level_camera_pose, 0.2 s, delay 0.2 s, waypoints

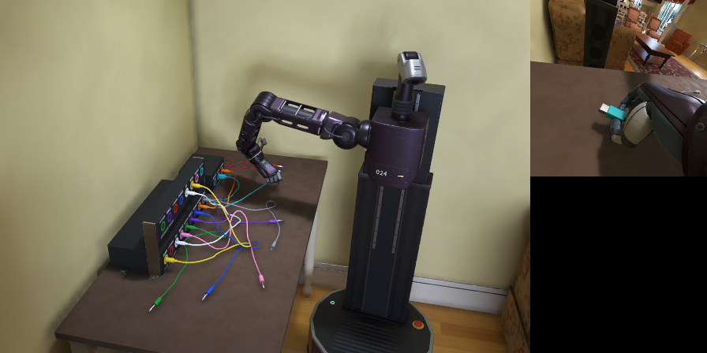R 53 1022 1812, 27 93 24, 66 0 -75, 6, tips 14 26 90, 15 51 91, 5 37 54, -8 34 48, -18 34 44. Base. Camera 1054, 1 48 88, 100 -1 0
R513756703527593524566500425006t500500500i500500500m500500500r500500500l500500500 B500500500

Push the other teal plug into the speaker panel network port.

R513754703527593524566500425000t501506498i501494497m500499501r499501499l500501500
